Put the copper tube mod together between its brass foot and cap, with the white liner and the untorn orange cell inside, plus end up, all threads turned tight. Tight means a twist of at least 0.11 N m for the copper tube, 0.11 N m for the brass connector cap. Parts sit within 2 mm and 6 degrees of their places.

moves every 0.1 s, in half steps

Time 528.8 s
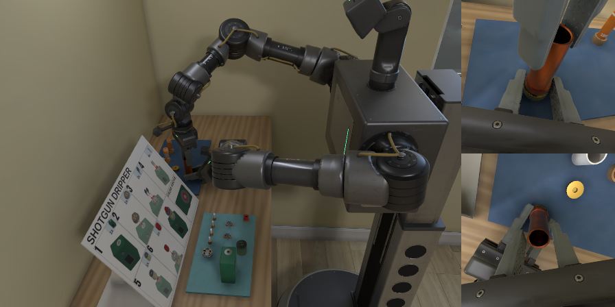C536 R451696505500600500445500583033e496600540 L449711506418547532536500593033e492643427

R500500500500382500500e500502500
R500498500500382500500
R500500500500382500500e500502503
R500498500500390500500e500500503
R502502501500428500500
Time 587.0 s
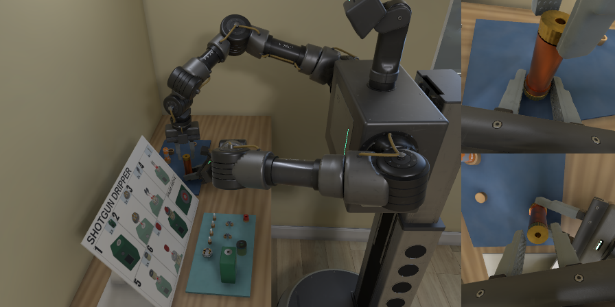C536 R451692505500600500597500523034e496597540 L449711506418547532536500593033e492643427

R500500500500382500500e500502503
R500498500500382500500
R500498500500382500500e500502503
R500500500499382502500
R499502502500382500500e500502503
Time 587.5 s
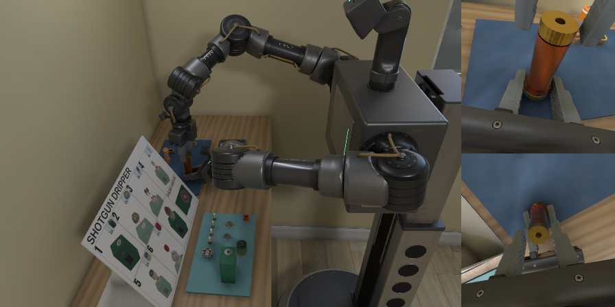C536 R450692505500600500530500596034e497597540 L449711506418547532536500593033e492643427

R500500500500382500500e502498501
R501500498500384500500e500500500
R500500500500382500500e500502503
R500498500500382500500e499504502
R500500500500382500500
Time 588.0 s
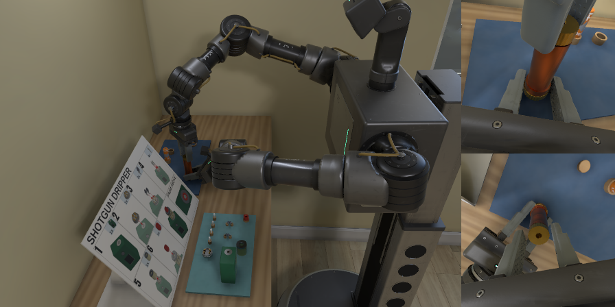C536 R450692505500600500432500574034e496597540 L449711506418547532536500593033e492643427

R500500500500382500500e500500500
R501500498500382500500
R500500500498382499500e500502503
R500498500498408499500
R502500501500452500500
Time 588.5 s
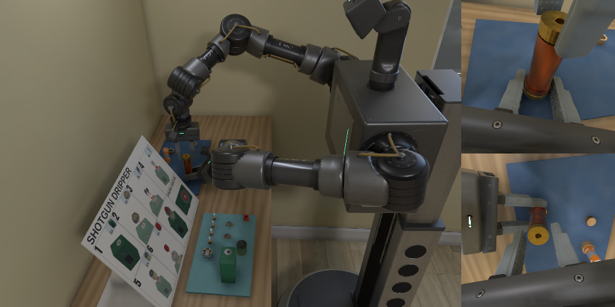C536 R451692505500600500400500490034e497597539 L449711506418547532536500593033e492643427

R500500500
hold
R500500500500502500488
R500500500
R500500500500500500500
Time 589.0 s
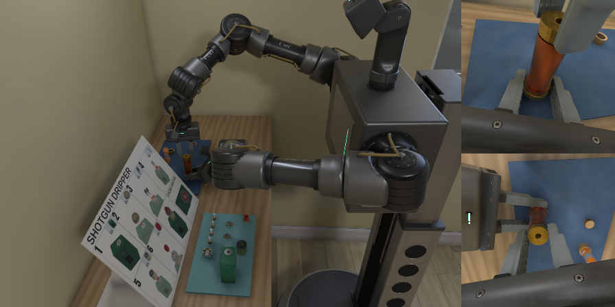C536 R450692505500600500401500489026e497596539 L449711506418547532536500593033e492643427

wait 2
R500500500500500500495
R500500500500524500500
R500500500500570500500
R500500500500604500500
R500500500500616500500
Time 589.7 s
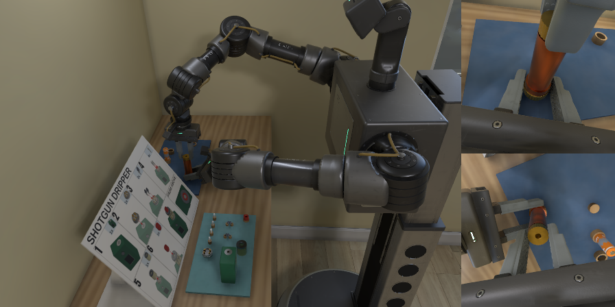C536 R450692505500600500404500529026e496599541 L449711506418547532536500593033e492643427

R500500500500618500500
R501500498500618500500
R501500498498618499500e498512506
R501500498498618499500e500502500
R501500498498620499500e500500500
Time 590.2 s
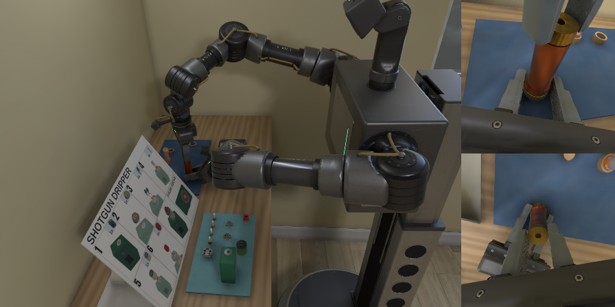C536 R450692505500600500476500597026e495603542 L449711506418547532536501593033e492643427

R501500498500620500500e500502500
R501500498500616500500e500502503
R501500498500618500500e502498501
R501500498498618499500
R500500497498618499500e500500500
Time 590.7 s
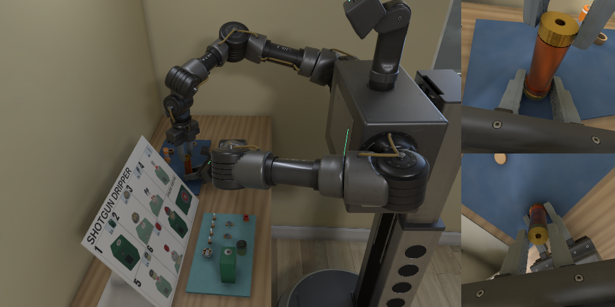C536 R451692505500600500572500569026e495604543 L449711506418547532536500593033e492643427

R498500499500618500500e500500500
R498500499500620500500e501494498
R501500498500618500500e502496501
R501500498500618500500e502496501
R501500498500618500500e499504502
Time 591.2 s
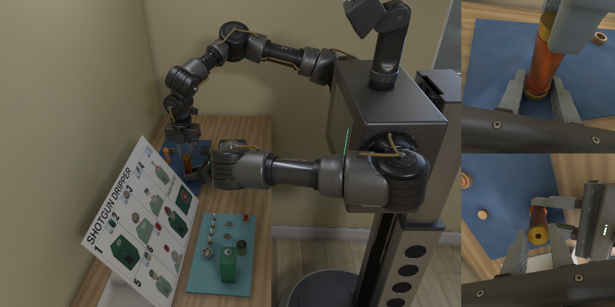C536 R451692505500600500596500472026e495603543 L449711506418547532536500593033e492643427

R498500499500618500500e499506502
R498500499500612500500e500500497
R500500500500600500500e500498497
R501500498500582500500
R501500498498566499500e499506504
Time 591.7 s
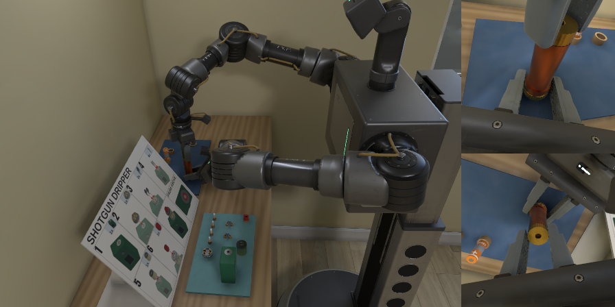C536 R451692505500600501537501407026e495604543 L449711506418547532536500593033e492643427

R500500500498552499500e500500500
R498500499498540499500e503492500
R500500497500528500500
hold
hold
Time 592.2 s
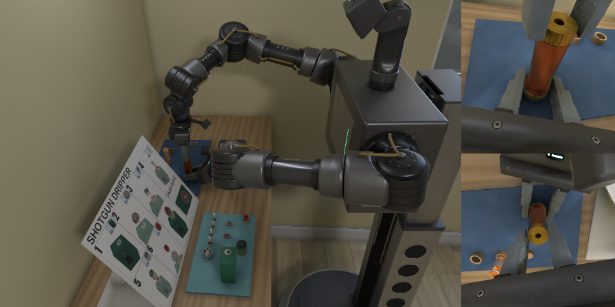C536 R451692505501600500506500400026e495603542 L449711506418547532536500593033e492643427

R500500500
hold
R500500500499504502500
R500500500499520502500
R500500500500538500500
R500500500500544500500
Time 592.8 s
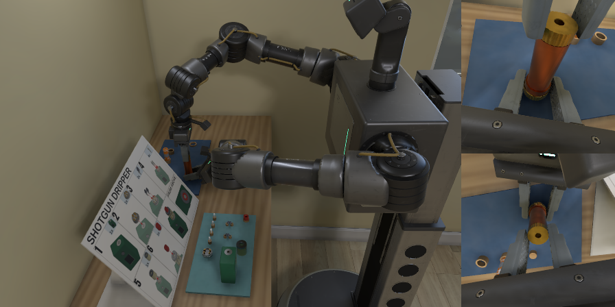C536 R451692505500600500494500400026e495604543 L449711506418547532537500593033e492643427

R500500500500540500500
R500500500500524500500
hold
hold
R500500500500502500510
R500500500500502500508
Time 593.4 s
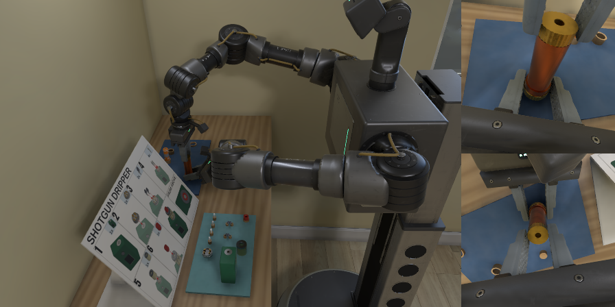C536 R450692505500600500476500403026e495606543 L449711506418547532537500593033e492643427

hold
hold
R500500500500494500500
R500500500500458500500
R500500500500420500500e504482495
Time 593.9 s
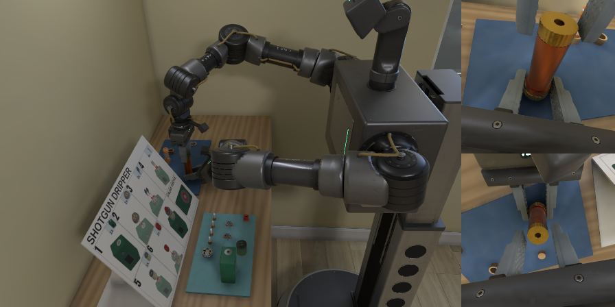C536 R450692505500600500486500401034e495605543 L449711506418547532536500593033e492643427

R500500500498400499500
R501498498498394499500e505474491
R500500500500394500500
R500498500499396502500
R500500500500396500500e506476489
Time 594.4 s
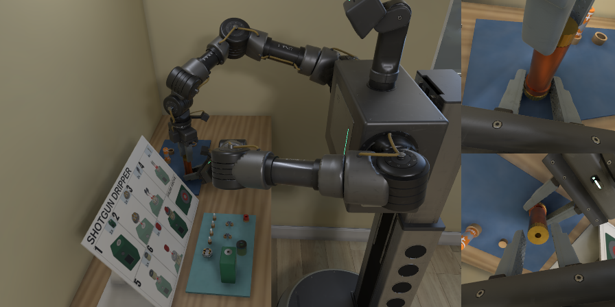C536 R451692505500600500570500428034e496600541 L449711506418547532536500593033e492643427

R500500500500394500500e504486493
R500500500500394500500
R500500500500402500500e500502503
R500498500500438500500
R500500500500474500500
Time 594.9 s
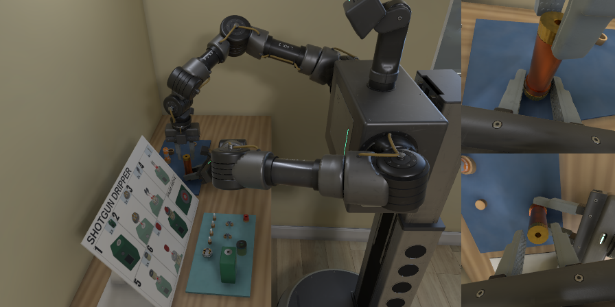C536 R451692505501600500600500503034e496598540 L449711506418547532536500593033e492643427

hold
R500500500500500500488
hold
hold
hold
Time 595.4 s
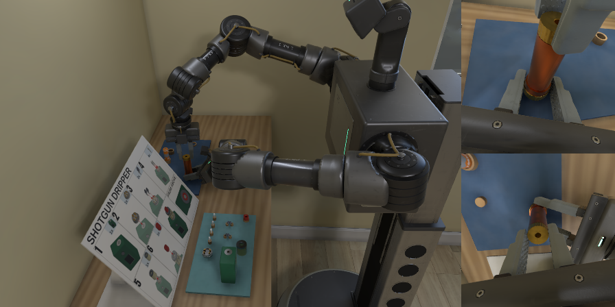C536 R450692505501600500600499505026e496598540 L449711506418547532536500593033e492643427

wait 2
R500500500500502500495
R500500500500516500500
R500500500500530500500
R500500500500536500500
R500500500500532500500
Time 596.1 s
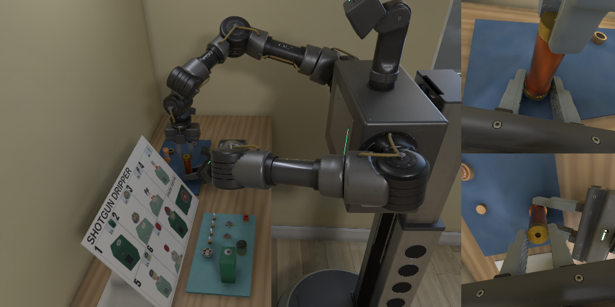C536 R450692505501600500599499489027e496599540 L449711506418547532537500593033e492643427

R500500500500520500500
hold
hold
R500500500500500500511 L500500500500500500513
hold
